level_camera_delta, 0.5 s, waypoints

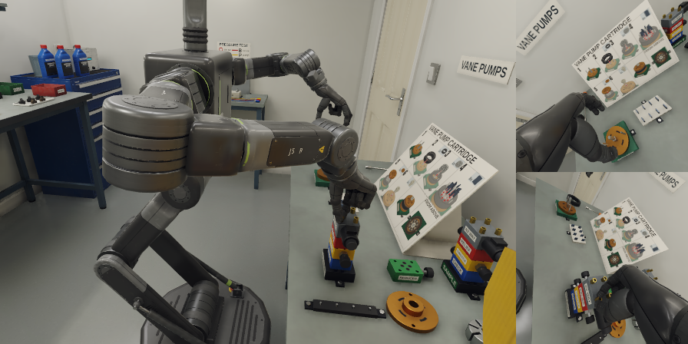R 199 361 578, 0 100 0, 75 0 66, 0, tips 14 37 124, 17 56 125, 7 45 63, -10 43 56, -22 42 50. L 264 283 1035, 0 100 0, -99 0 11, 72, tips 15 -3 125, 23 -90 126, 6 -91 126, -10 -40 66, -22 -39 59. Base. Camera 530, 2 41 91, 100 -4 0

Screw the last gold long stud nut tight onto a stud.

R500498500499502500501t507528487i505473486m500500501r500500500l500500500 L500500500500500500501t500501500i500500500m500500500r500500500l500500500 B500500500
